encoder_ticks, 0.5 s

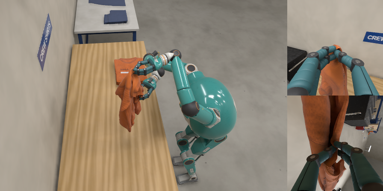R joints 113 50 -48 120 -133 58 140, 506 105 1246, 64 75 -17, -76 62 -17, 0, tips 0 -5 146, 12 4 147, -12 5 147. L joints 158 57 -69 88 -128 102 -27, 538 149 1499, 95 27 -13, 28 -96 1, 0, tips 0 5 146, 12 -6 147, -12 -3 146. Torso joints 411. Base. Camera 664 1175 2375, -12 -69 -72, -99 14 3
3333,2620,1497,3410,536,2705,3637,0,0,-5,146,12,4,147,-12,5,147,3848,2694,1259,3047,590,3208,1740,0,0,5,146,12,-6,147,-12,-3,146,411,0,0,2048

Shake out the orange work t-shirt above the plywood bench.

3432,2666,1487,3371,638,2737,3456,0,0,25,126,12,-20,133,-12,-20,133,3815,2796,1303,3138,635,3161,1715,0,0,-24,127,12,18,133,-12,19,134,411,0,0,2048
